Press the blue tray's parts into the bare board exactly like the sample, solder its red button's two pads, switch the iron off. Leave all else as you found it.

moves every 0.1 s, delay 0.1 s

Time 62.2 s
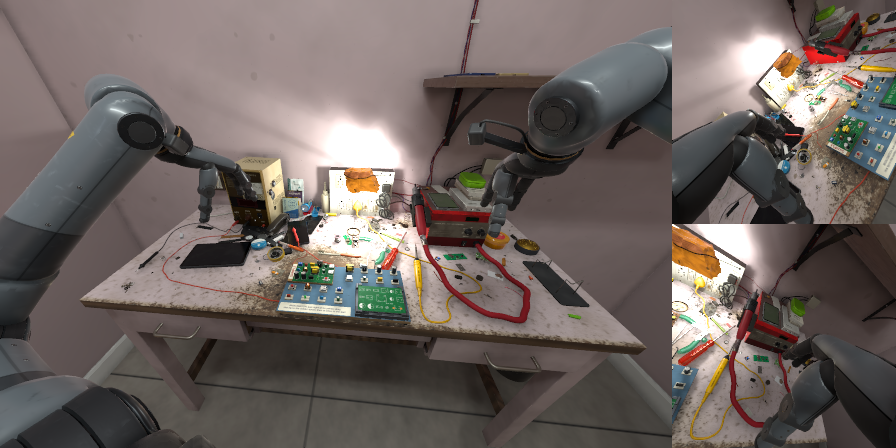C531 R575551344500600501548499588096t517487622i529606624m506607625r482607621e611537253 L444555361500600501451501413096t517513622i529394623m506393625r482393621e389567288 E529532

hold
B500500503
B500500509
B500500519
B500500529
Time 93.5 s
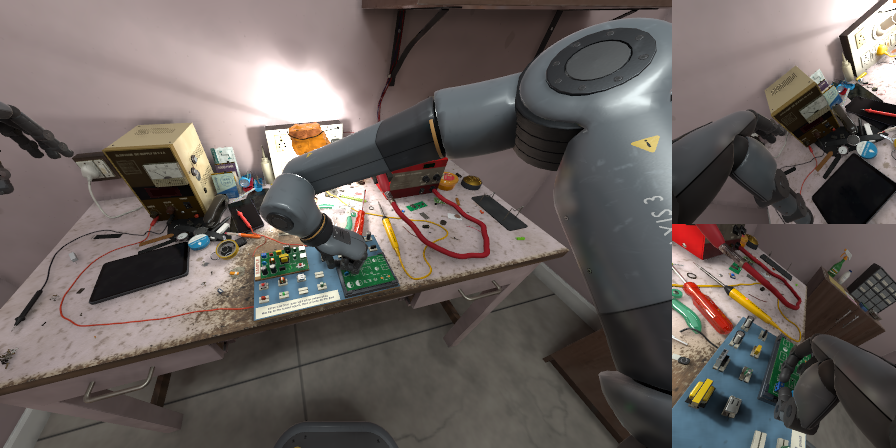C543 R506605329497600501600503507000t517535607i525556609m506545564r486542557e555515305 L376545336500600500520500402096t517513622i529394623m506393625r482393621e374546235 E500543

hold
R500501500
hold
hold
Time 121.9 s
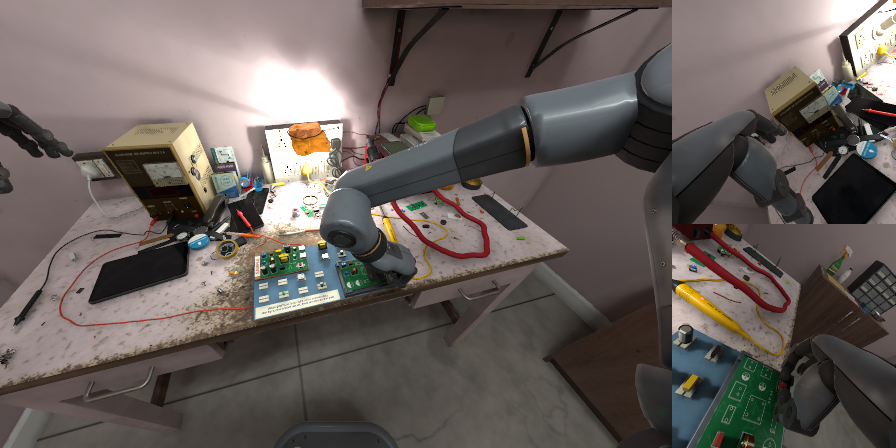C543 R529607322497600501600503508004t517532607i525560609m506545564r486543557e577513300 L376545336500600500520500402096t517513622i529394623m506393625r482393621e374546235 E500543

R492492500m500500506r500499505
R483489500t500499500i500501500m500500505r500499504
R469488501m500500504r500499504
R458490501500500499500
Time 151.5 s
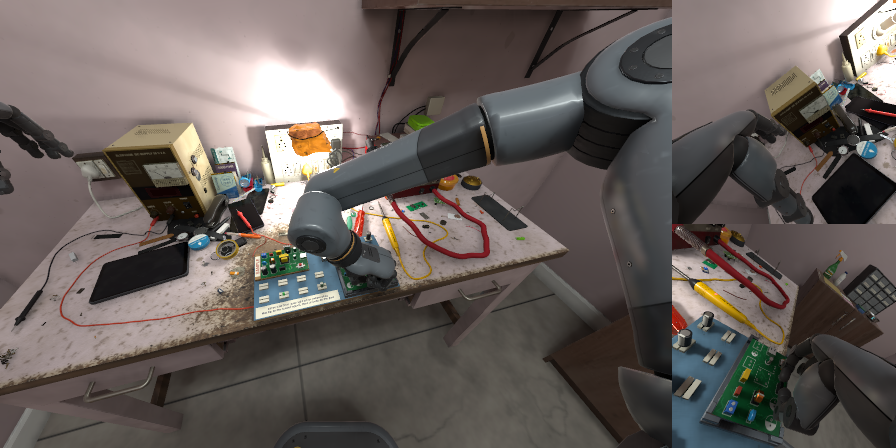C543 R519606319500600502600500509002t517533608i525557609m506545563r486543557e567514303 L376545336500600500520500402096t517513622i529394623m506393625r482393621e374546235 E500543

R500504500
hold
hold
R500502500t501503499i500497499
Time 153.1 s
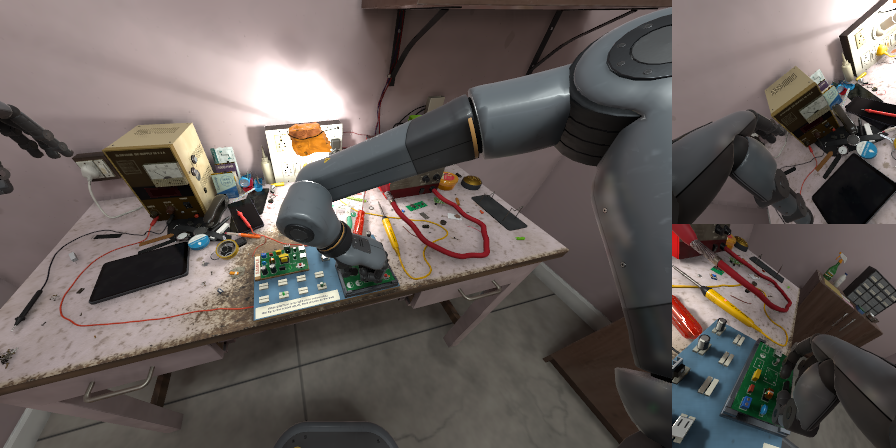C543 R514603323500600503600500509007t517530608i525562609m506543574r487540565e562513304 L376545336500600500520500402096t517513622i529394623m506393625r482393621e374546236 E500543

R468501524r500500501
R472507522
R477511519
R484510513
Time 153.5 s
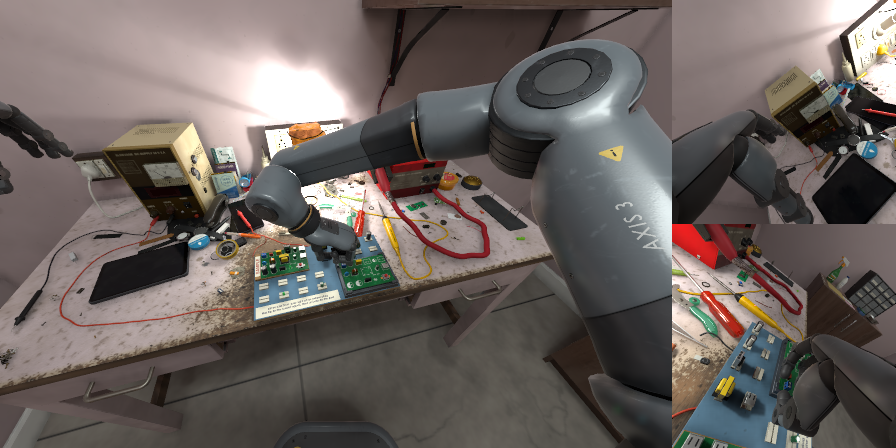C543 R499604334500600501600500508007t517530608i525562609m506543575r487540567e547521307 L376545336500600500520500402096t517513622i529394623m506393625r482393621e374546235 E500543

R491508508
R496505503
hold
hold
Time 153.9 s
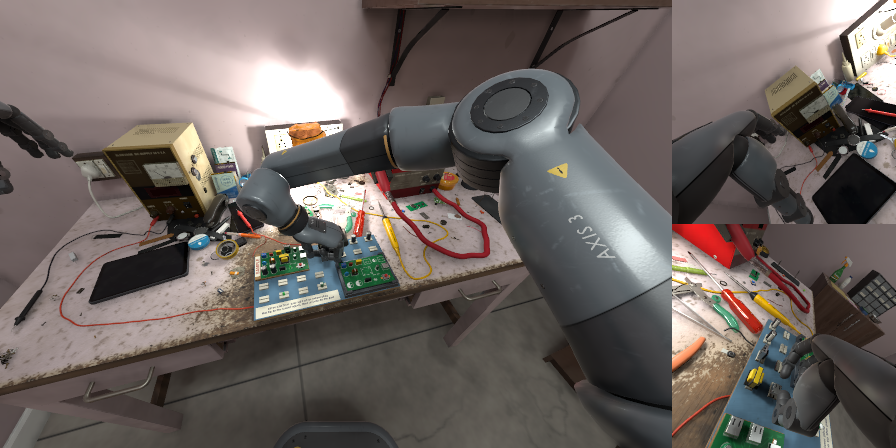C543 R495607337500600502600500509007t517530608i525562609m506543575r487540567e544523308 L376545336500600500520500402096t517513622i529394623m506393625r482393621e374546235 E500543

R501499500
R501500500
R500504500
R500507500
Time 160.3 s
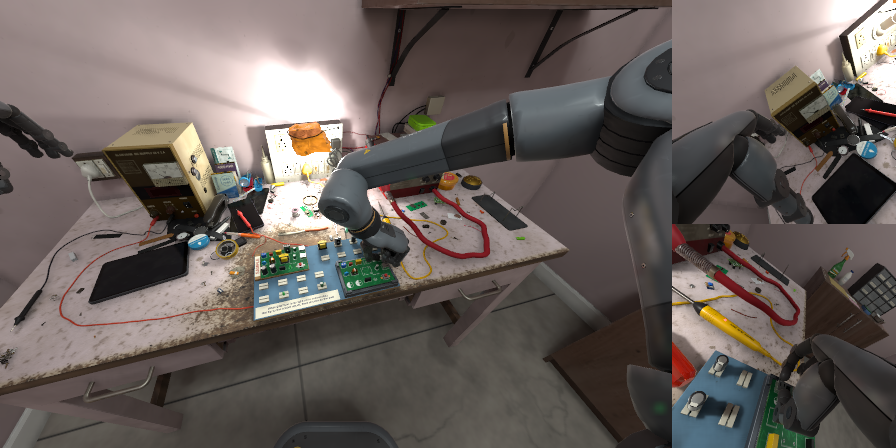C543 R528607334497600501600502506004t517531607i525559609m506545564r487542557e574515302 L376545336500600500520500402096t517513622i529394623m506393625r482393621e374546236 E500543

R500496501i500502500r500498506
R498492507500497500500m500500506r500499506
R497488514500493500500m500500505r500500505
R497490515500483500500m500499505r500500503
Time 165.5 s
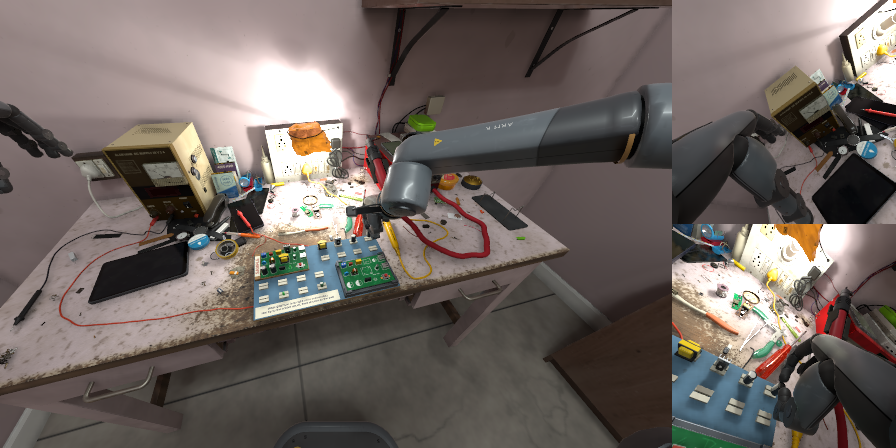C543 R523600353500600502491498600000t517534608i525556609m506544564r486542557e597512288 L376545336500600500520500402096t517513622i529394623m506393625r482393621e374546235 E500543

R490490461e502488489
R489497458e498489493
R489501457e497491495
R490502458e496492497
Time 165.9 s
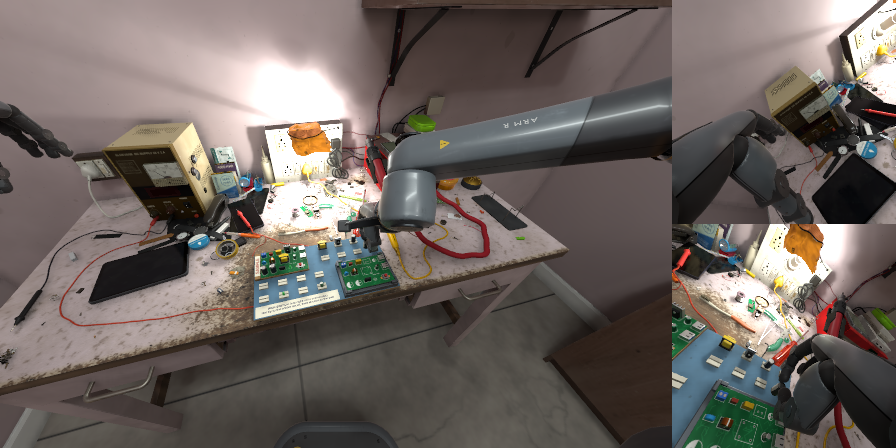C543 R519597338499600502491498600000t517534608i525556609m506544564r486542557e597509285 L376545336500600500520500402096t517513622i529394623m506393625r482393621e374546236 E500543

R491505464e493494501
R493509472
R496510483
R498508492
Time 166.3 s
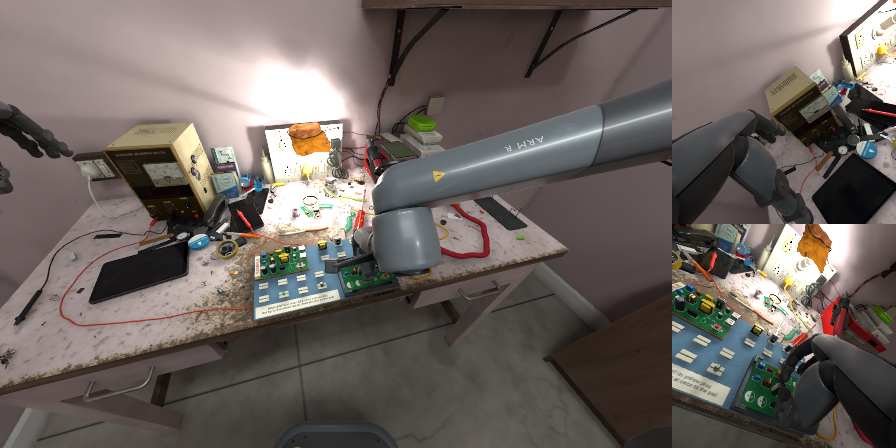C543 R515599322499600502491498600000t517534608i525556609m506544564r486542557e595506285 L376545336500600500520500402096t517513622i529394623m506393625r482393621e374546236 E500543

hold
hold
hold
R500502499
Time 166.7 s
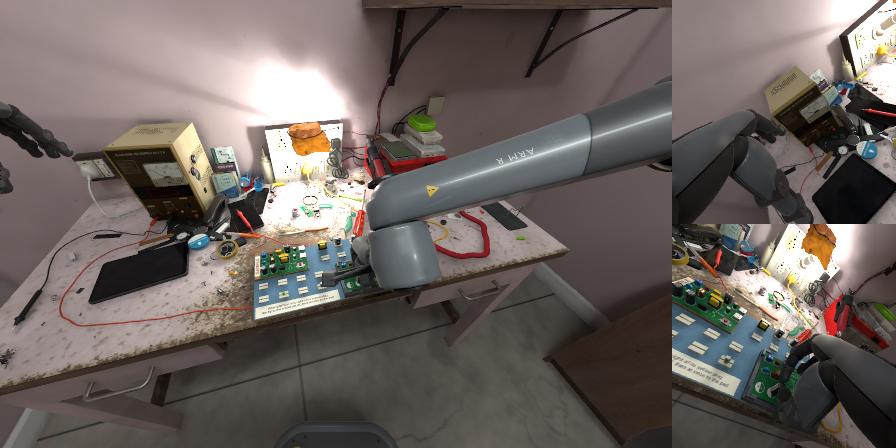C543 R515601319500600501491499600000t517534608i525556609m506544564r486542557e593506286 L376545336500600500520500402096t517513622i529394623m506393625r482393621e374546236 E500543

R499504499499501500500
R500503499
R500502500
hold
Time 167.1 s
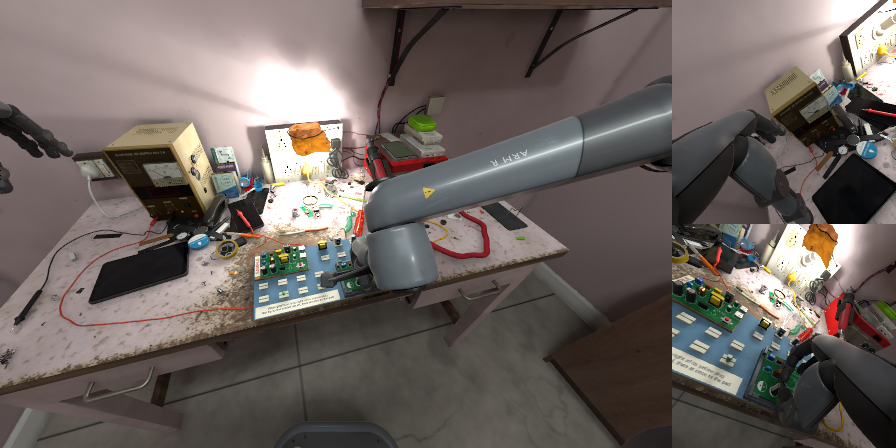C543 R514602319500600500492499600000t517534608i525556609m506544564r486542557e593507287 L376545336500600500520500402096t517513622i529394623m506393625r482393621e374546235 E500543

R500503500
hold
R501504500
hold
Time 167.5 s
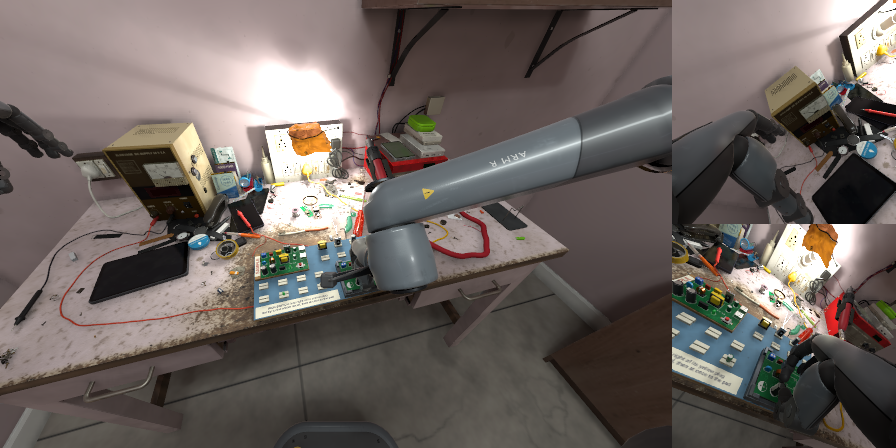C543 R514602319499600501492499600000t517534607i525556609m506544564r486542557e592507288 L376545336500600500520500402096t517513622i529394623m506393625r482393621e374546236 E500543

hold
R501501500501499500500
R501499501502498500500
R501499501502498500500
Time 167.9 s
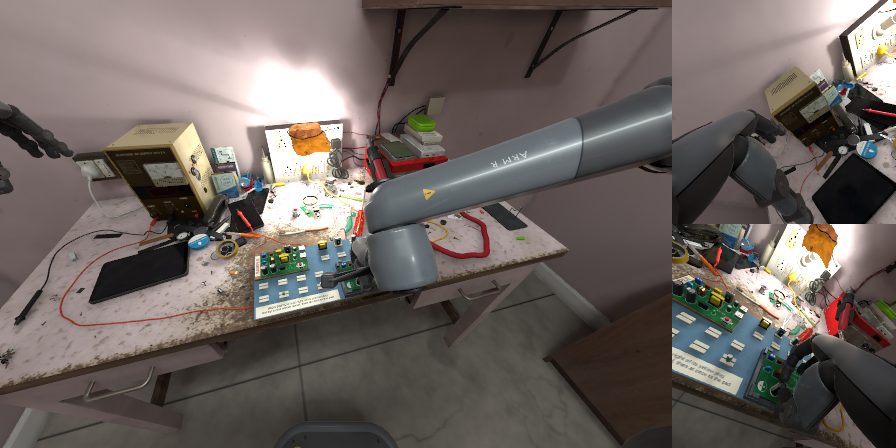C543 R514602319499600502491498600000t517534607i525557609m506544564r486542557e593507287 L376545336500600500520500402096t517513622i529394623m506393625r482393621e374546236 E500543

hold
R500500500
hold
R500501500
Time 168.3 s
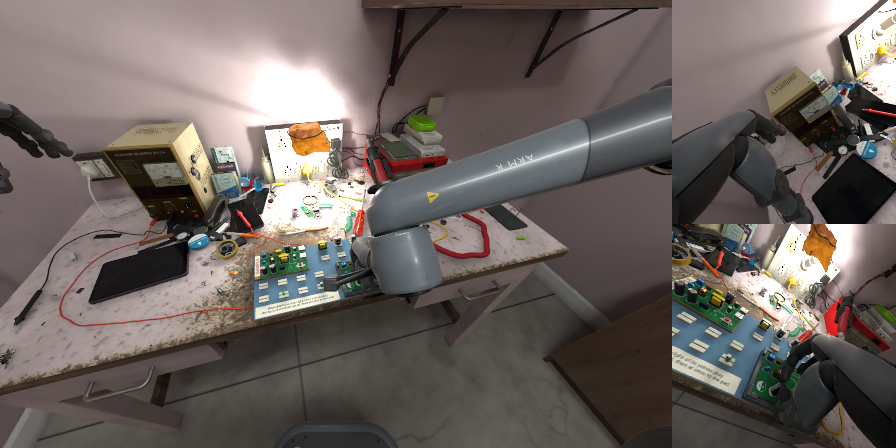C543 R515602319499600503490497599000t517534607i525557609m506544564r486542557e593507287 L376545336500600500520500402096t517513622i529394623m506393625r482393621e374546236 E500543

R500502500
R500502500
R500502500
hold
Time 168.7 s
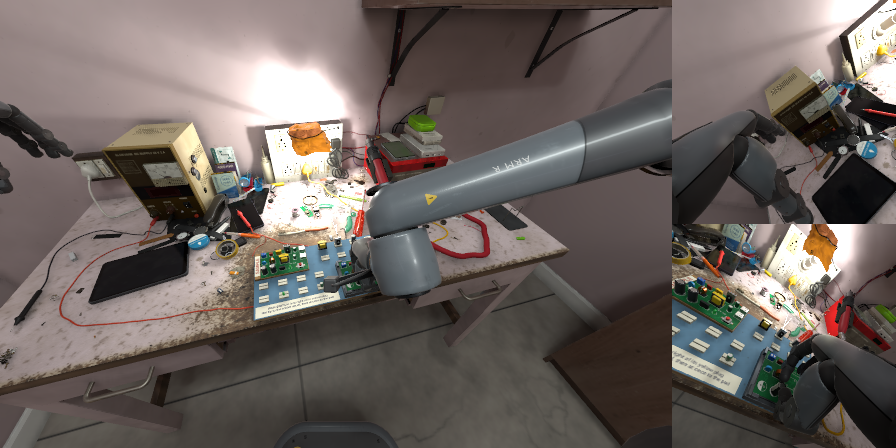C543 R515603320499600503489497599000t517534607i525557609m506544564r486542557e593507287 L376545336500600500520500402096t517513622i529394623m506393625r482393621e374546236 E500543

hold
hold
R500501500
R501503500
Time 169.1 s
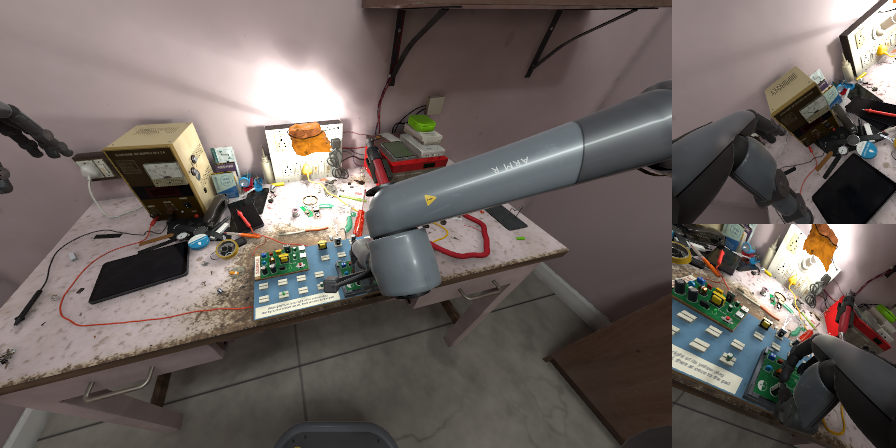C543 R515603320499600503489497599000t517534607i525557609m506544564r486542557e593507287 L376545336500600500520500402096t517513622i529394623m506393625r482393621e374546236 E500543

hold
R501504501
hold
R501504500t502506498r500501500
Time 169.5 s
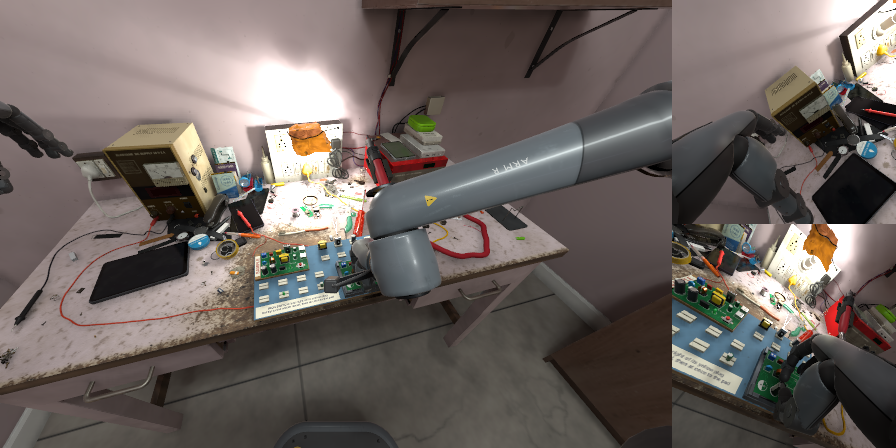C543 R515603320499600503489497599000t517534607i525556609m506544564r486542557e593507288 L376545336500600500520500402096t517513622i529394623m506393625r482393621e374546236 E500543

hold
hold
R500502500t501503499i500497498
R500500500500500500500t500501500i500499500r500499500
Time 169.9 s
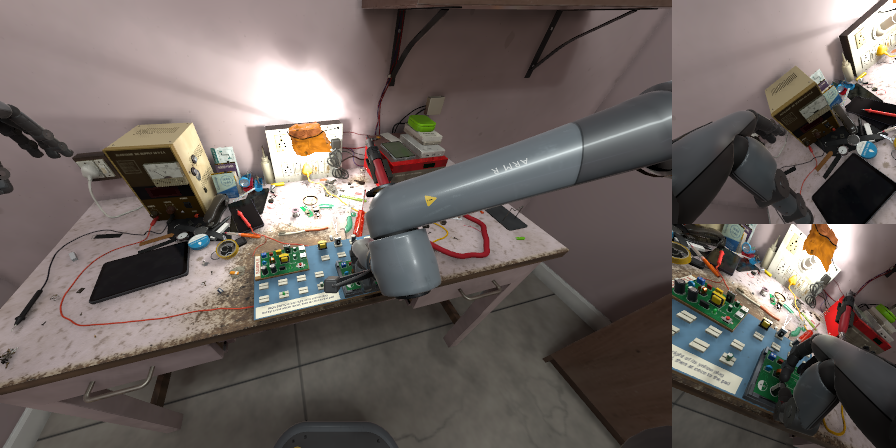C543 R515603320499600503489497599000t517534607i525556609m506544564r486543556e593507288 L376545336500600500520500402096t517513622i529394623m506393625r482393621e374546236 E500543

Rt500499500i500501500
R500500500t500498500i500502500
Rt500497500i500503500
Ri500504500m500500502r500499502
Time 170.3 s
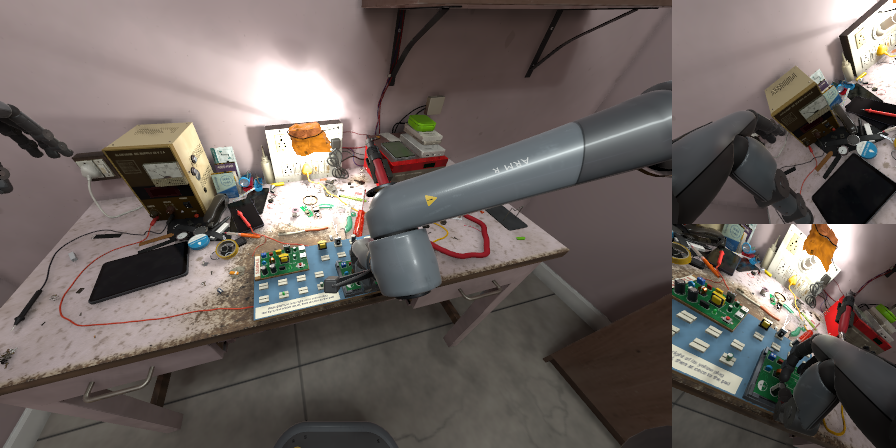C543 R515603320499600503489497599002t517532607i525558609m506544564r486542556e593507287 L376545336500600500520500402096t517513622i529394623m506393625r482393621e374546236 E500543

R500499500t500499500i500504500m500500506r500499505
R499497500r500498506
R492495499m500500506r500499506
R483495498m500500505r500499505
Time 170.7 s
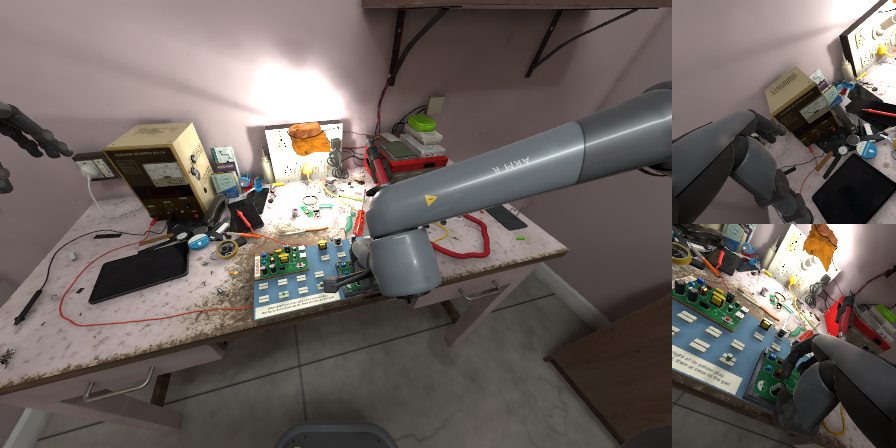C543 R514602320499600503489497599006t517531607i525562609m506544569r487541561e593507287 L376545336500600500520500402096t517513622i529394623m506393625r482393621e374546235 E500543

R472496497m500499505r500500504
R464498495499501500500t501502500i500498500e461494518
R459500494m500500501
R457500494499500500500m500500501
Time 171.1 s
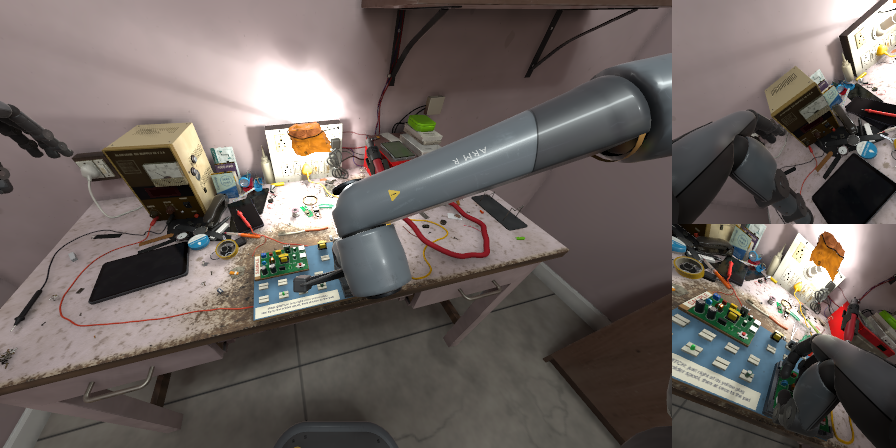C543 R503601318499600503490497599005t517531607i525562609m506543574r487540566e581505293 L376545336500600500520500402096t517513622i529394623m506393625r482393621e374546235 E500543

R457501494499500500500t500501500m500501500
R459503494
R464508495i500498500
R470513496500500500500i500500501
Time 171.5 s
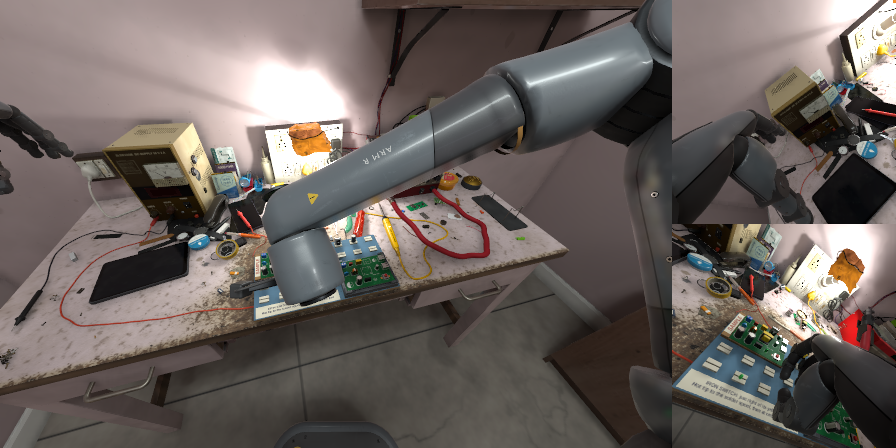C543 R482602315500600501491499600003t517533607i525560609m506544575r487540566e558507301 L376545336500600500520500402096t517513622i529394623m506393625r482393621e374546235 E500543

R480512498
R489509499i500501500
R495505499t500499501
hold
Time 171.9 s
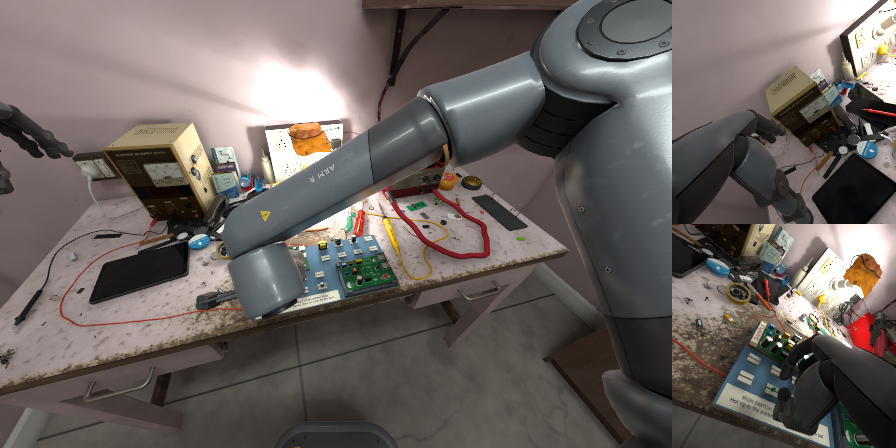C543 R475607314500600501491499600003t517533607i525560609m506544575r487540566e551510302 L376545336500600500520500402096t517513622i529394623m506393625r482393621e374546235 E500543

hold
hold
hold
R501504501e497499499
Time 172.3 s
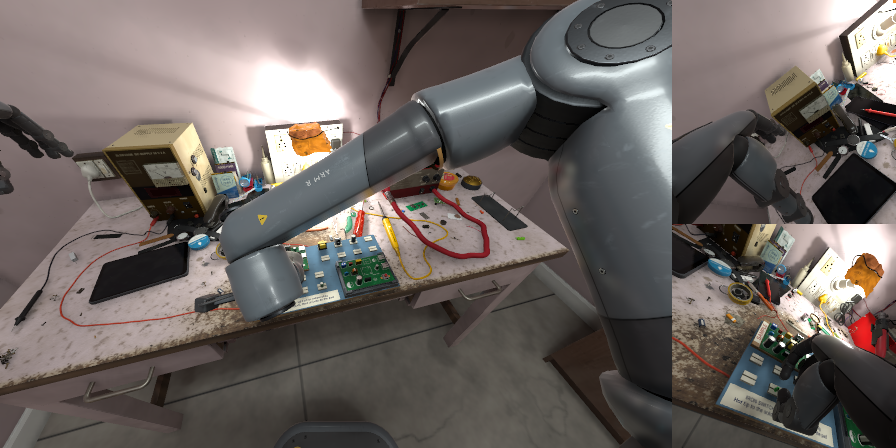C543 R474607314500600501491499600003t517532608i525560609m506544575r487540566e550511302 L376545336500600500520500402096t517513622i529394623m506393625r482393621e374546235 E500543

R501508501
R500506500
R500504500
hold
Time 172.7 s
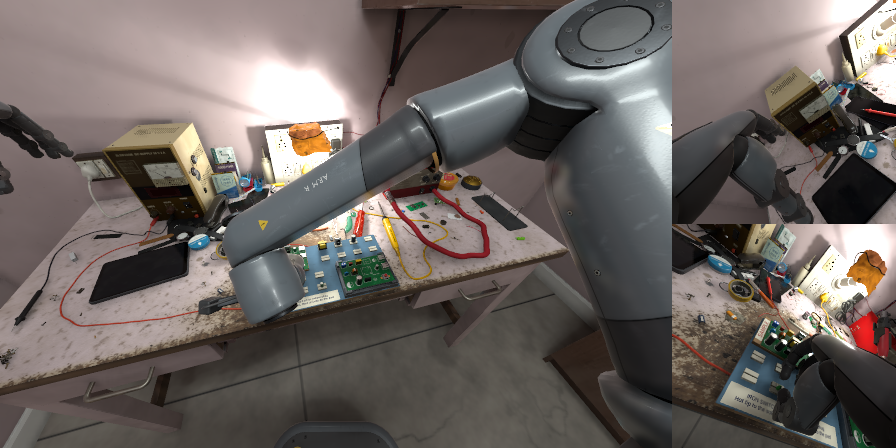C543 R474609314500600501491499600003t517532608i525560609m506544575r487540566e549511303 L376545336500600500520500402096t517513622i529394623m506393625r482393621e374546235 E500543

hold
Rt500503500i500497500
Rt500505500i500495500
Rt500505500
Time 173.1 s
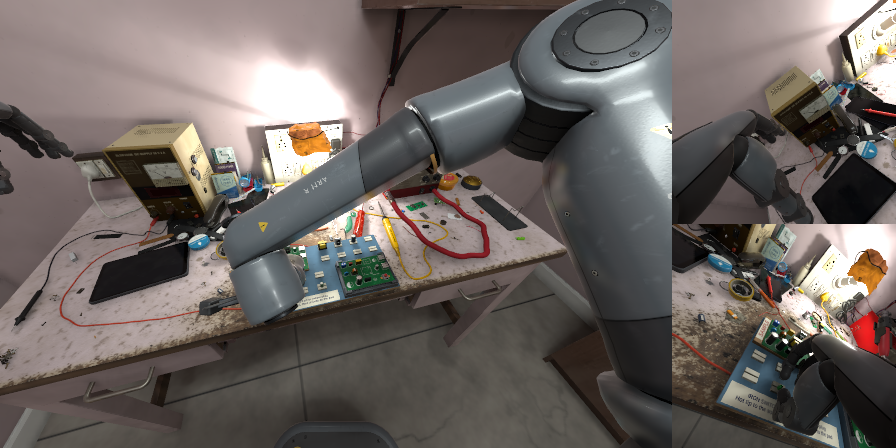C543 R474610314500600501491499600002t517534608i525559609m506544575r487540566e549511303 L376545336500600500520500402096t517513622i529394623m506393625r482393621e374546235 E500543

Rt500504500i500495500
Rt500503500i500495500
Rt500503500i500495500
Rt500501499i500499499
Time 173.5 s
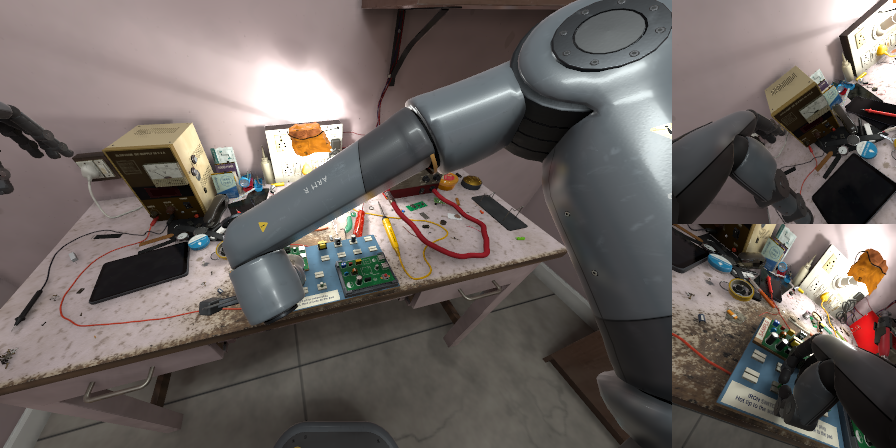C543 R474610314500600501491499600000t517538608i525554609m506544575r487540566e549511303 L376545336500600500520500402096t517513622i529394623m506393625r482393621e374546235 E500543

Rt501503497i500498497m500499498r500500498
Rt501506496i500496496m500500497r500500497
hold
Rm500500497r500500497
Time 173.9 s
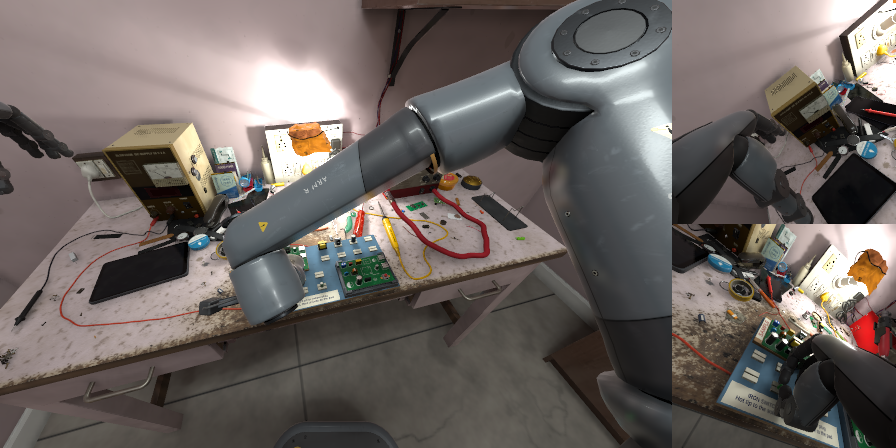C543 R474610314500600501491499600000t517537608i524553608m506544573r487540565e549511303 L376545336500600500520500402096t517513622i529394623m506393625r482393621e374546235 E500543

Rm500500497r500500497
Rm500500497
Ri500495498m500500497r500500497
hold
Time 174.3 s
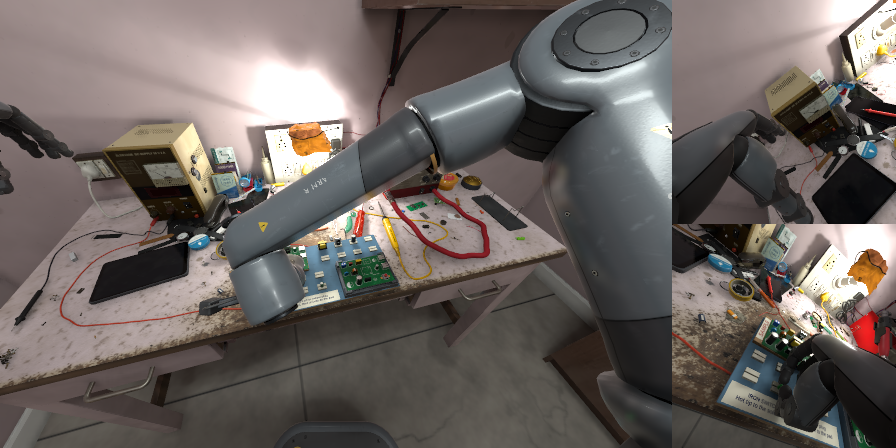C543 R474610314500600501491499600000t517538608i524553608m506544569r487540561e549511303 L376545336500600500520500402096t517513622i529394623m506393625r482393621e374546235 E500543

Rm500500497r500501497
hold
hold
R500497500t502507496m500501497r500501499
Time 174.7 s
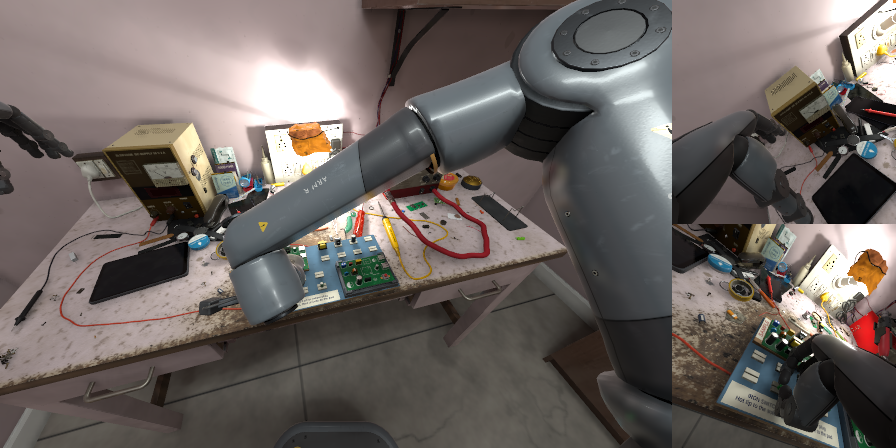C543 R474610314500600501491499600000t517537608i524552609m506544566r487541558e549511303 L376545336500600500520500402096t517513622i529394623m506393625r482393621e374546235 E500543

R500492500
R501485499
R504479500
R518477502
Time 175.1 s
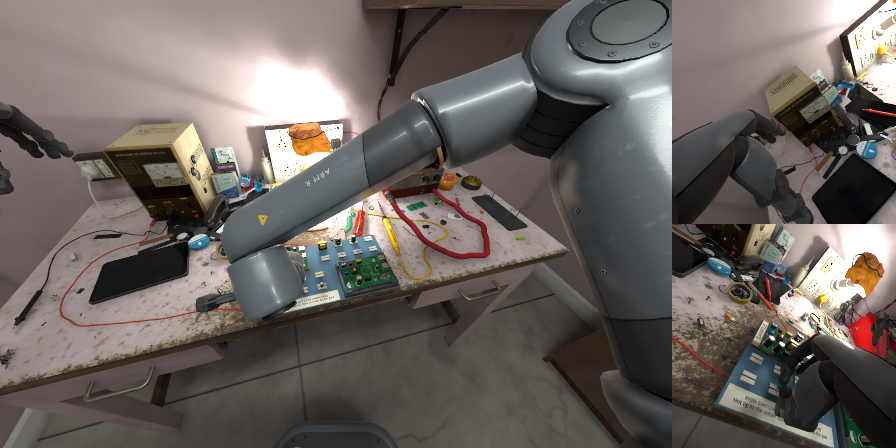C543 R474605314500600501491499600000t517537608i524553609m506545563r487542557e552508301 L376545336500600500520500402096t517513622i529394623m506393625r482393621e374546235 E500543

R534479505
R545487507500501500500
R550497507
R551501507
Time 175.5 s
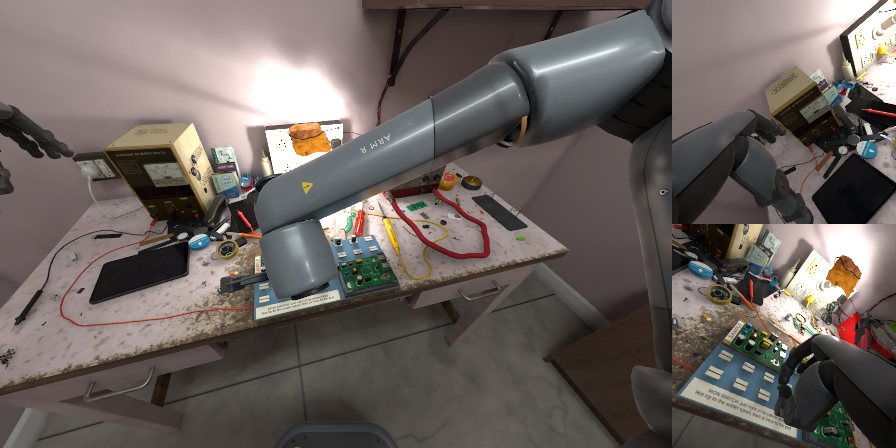C543 R490598316499600502491498600000t517537608i524553609m506545563r487542557e572505296 L376545336500600500520500402096t517513622i529394623m506393625r482393621e374546235 E500543

R552501508e553501477
R552500508e552504472
R550501507e550509470
R540509506e538511477
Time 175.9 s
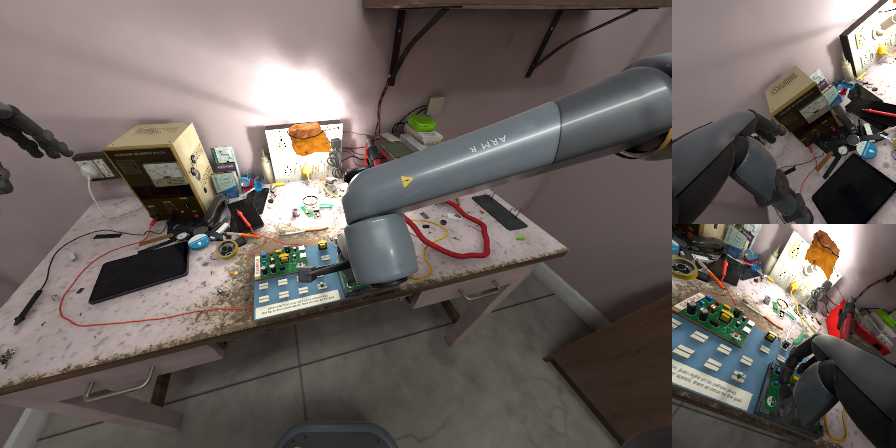C543 R513598320499600502491498600000t517537608i524553609m506545563r487542557e596507285 L376545336500600500520500402096t517513622i529394623m506393625r482393621e374546235 E500543

R529516505e523511487
R516515503
R505510501
R500505500
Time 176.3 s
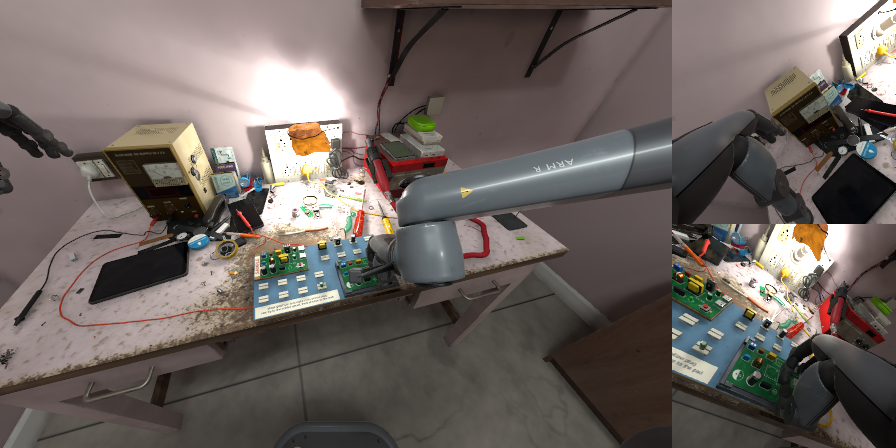C543 R524604322499600502491498600000t517537608i524553609m506545563r487542557e602511281 L376545336500600500520500402096t517513622i529394623m506393625r482393621e374546235 E500543

R500502500
hold
hold
R500500500500500501500
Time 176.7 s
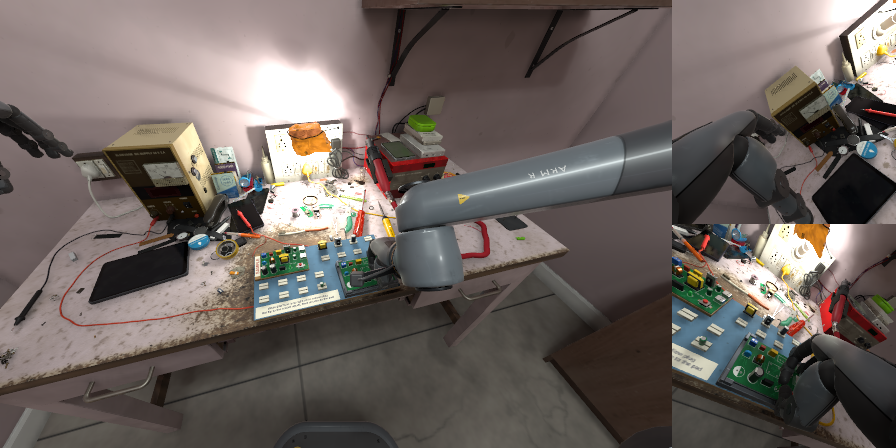C543 R524605322500600502491498600000t517537608i524553609m506545563r487542557e602511282 L376545336500600500520500402096t517513622i529394623m506393625r482393621e374546235 E500543

R500501500499500501500
R501502500
hold
R500501500
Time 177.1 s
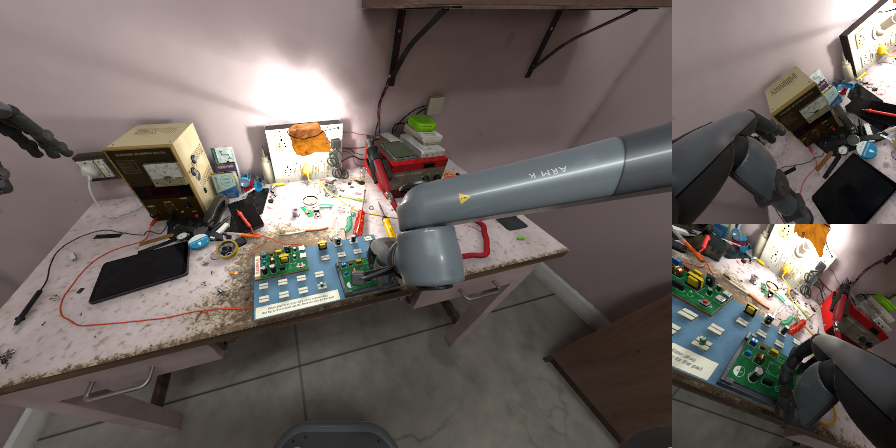C543 R524605322499600501491499600000t517537608i524553609m506545563r487542557e603511282 L376545336500600500520500402096t517513622i529394623m506393625r482393621e374546235 E500543

R500502500
R500502500
R500502500
hold
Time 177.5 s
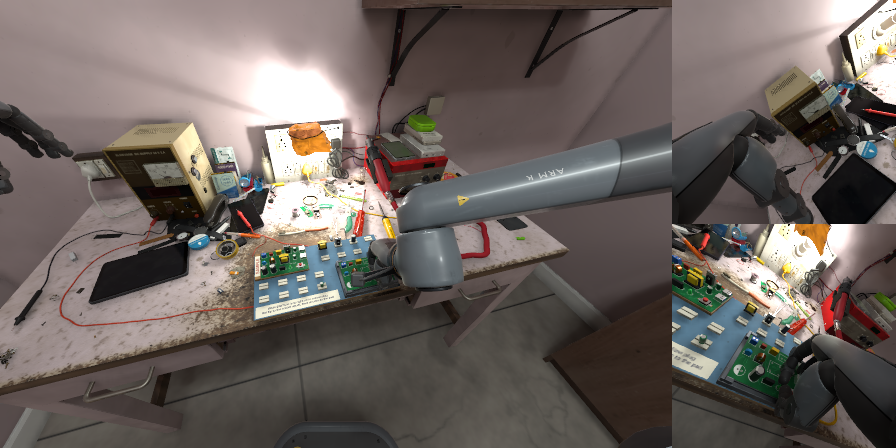C543 R524606322499600501491499600000t517537608i524553609m506545563r487542557e602512282 L376545336500600500520500402096t517513622i529394623m506393625r482393621e374546235 E500543

hold
R500501500
R500503500
R500503500
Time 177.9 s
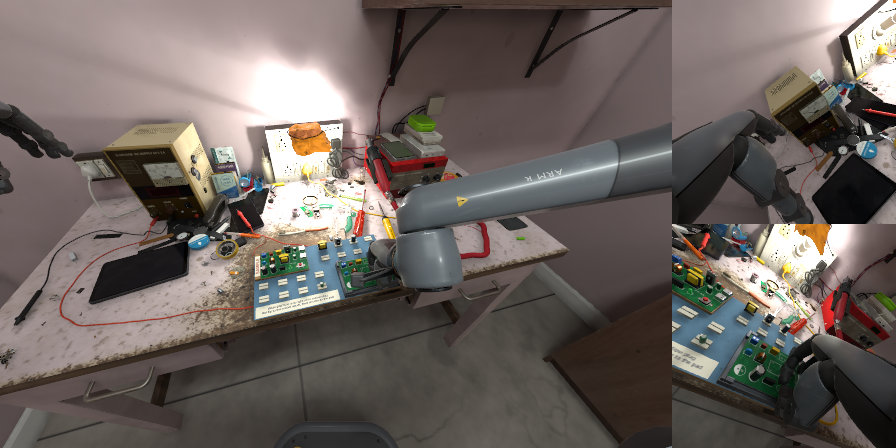C543 R524606322499600501491499600000t517537608i524553609m506545563r487542557e602512283 L376545336500600500520500402096t517513622i529394623m506393625r482393621e374546236 E500543

R500503500
hold
hold
R500501500t501504498i500498499
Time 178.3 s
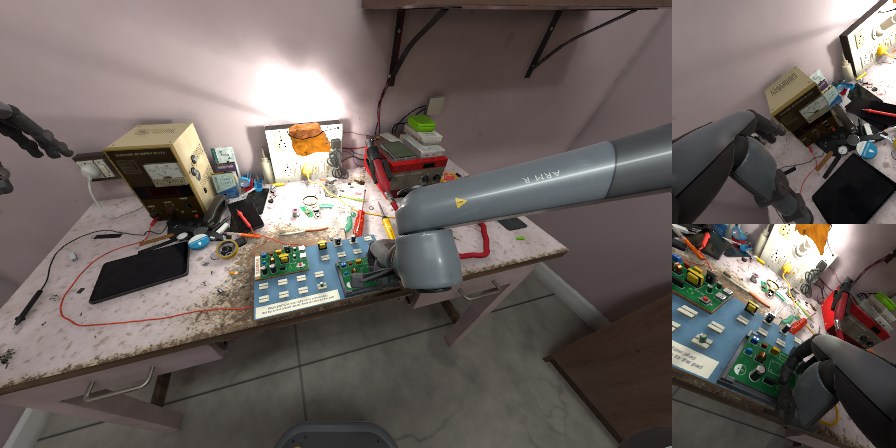C543 R524607322499600501491499600000t517537608i524552608m506545563r487542557e602512283 L376545336500600500520500402096t517513622i529394623m506393625r482393621e374546236 E500543

R500500500t500501500i500499500
Rt500499500i500501500
Rt500498500i500502500
R500500500t500497500i500503500
